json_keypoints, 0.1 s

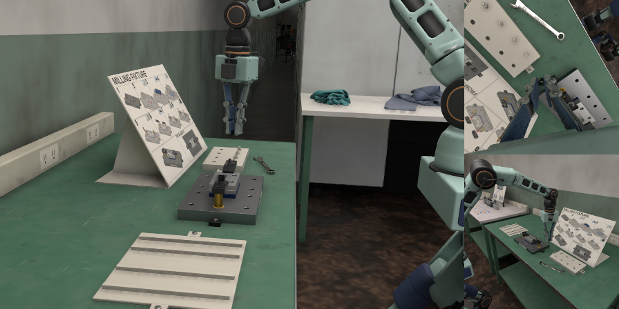R 554 -188 133, 1 0 -100, -92 40 -1, 12. Base. Camera 413 1092 387, 11 -96 -25, -99 -12 3
{"arm": {"points": [553.3, -188.6, 253.2, 569.1, -194.5, 133.3, 539.7, -181.6, 133.1]}, "base": [0.0, 0.0, 0.000]}

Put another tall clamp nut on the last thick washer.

{"arm": {"points": [551.8, -170.6, 253.2, 562.9, -170.9, 133.2, 542.6, -168.6, 133.1]}, "base": [0.1, -0.2, 0.000]}
